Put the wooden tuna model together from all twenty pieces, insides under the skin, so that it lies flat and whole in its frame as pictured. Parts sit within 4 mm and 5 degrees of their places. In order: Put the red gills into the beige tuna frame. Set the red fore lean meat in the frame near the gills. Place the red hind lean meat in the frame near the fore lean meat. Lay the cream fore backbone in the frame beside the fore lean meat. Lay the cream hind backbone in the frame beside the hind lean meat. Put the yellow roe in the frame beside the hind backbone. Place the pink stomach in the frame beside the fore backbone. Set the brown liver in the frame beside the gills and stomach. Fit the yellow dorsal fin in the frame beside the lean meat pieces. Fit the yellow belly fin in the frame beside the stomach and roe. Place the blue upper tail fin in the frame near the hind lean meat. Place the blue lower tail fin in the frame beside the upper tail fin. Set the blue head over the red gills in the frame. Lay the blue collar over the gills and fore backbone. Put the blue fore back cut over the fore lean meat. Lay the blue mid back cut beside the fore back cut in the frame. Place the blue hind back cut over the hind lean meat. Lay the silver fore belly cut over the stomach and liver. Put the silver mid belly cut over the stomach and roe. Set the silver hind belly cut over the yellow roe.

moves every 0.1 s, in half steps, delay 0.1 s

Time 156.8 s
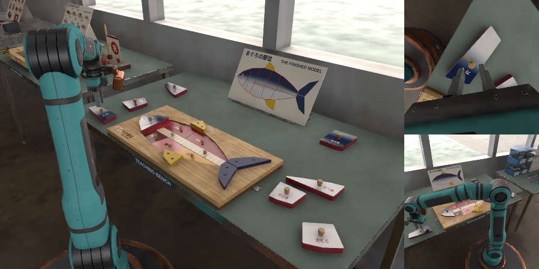C530 R386653587500600500496500600032

R501512498
R501526498
R501538498
R501542498
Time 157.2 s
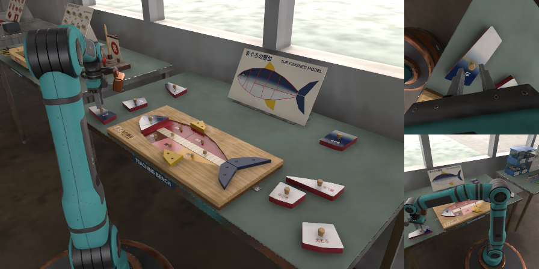C530 R386655587500600500496500600032

R501536498
R501528498
R501514498500500500500
hold
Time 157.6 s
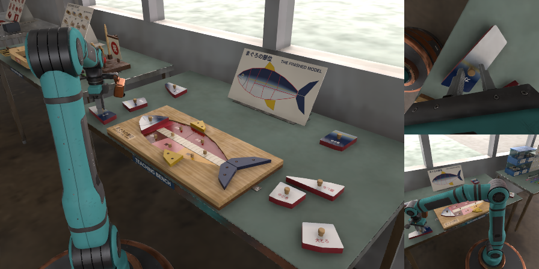C530 R386661587500600500496500600032

hold
R501498498500500500468
hold
hold
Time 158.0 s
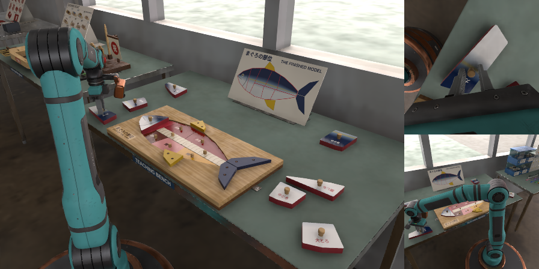C530 R386662587500600500496500600017

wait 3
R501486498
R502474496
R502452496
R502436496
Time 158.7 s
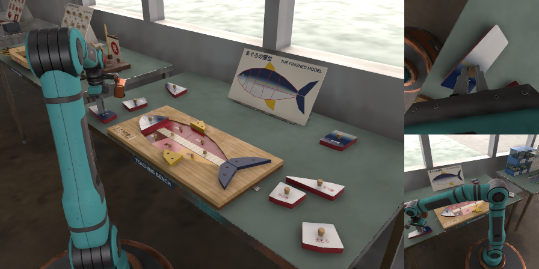C530 R386660587500600500496500600015

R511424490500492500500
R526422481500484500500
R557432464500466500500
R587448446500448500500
